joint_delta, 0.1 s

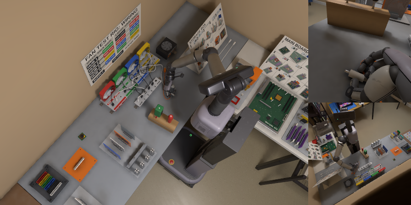R joints 72 50 64 83 -38 -62 -69, 334 -133 800, -61 6 -79, 10 100 0, 9, tips 15 24 90, 15 55 92, 5 37 62, -8 34 56. Torso joints 829. Base. Camera 77 549 2443, 18 -32 -93, -80 -60 5

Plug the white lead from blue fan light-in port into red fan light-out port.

R497491502483505492497501t500501500i500499500m500500502r500500500 B500500500
